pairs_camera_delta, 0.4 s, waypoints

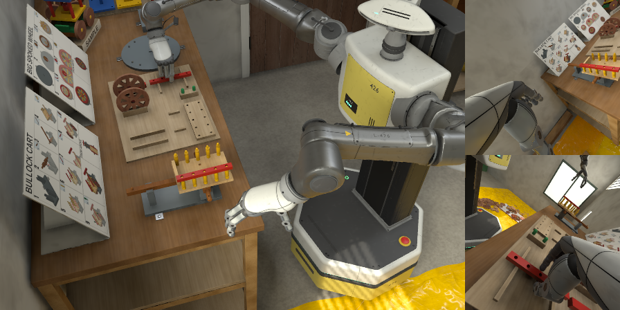R -236 -296 1814, 4 70 72, 31 67 -67, 14, tips 15 29 134, 17 72 136, 7 46 80, -11 44 71. L 62 148 1049, 3 67 74, 100 2 -6, 104, tips 9 10 133, 25 -112 135, 7 -113 135, -11 -113 131. Base. Camera 1174, -3 -67 -74

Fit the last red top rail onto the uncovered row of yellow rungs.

R: position x=+0 y=+0 z=+0 grip=-10 thumb thumb_x=+1 thumb_y=+7 thumb_z=+1 index index_x=+0 index_y=-9 index_z=+0 middle middle_x=+0 middle_y=+0 middle_z=+0 ring ring_x=+0 ring_y=+0 ring_z=+0 | L: position x=+0 y=+0 z=+0 | base forward=+0 left=+0 turn_left=+0.0
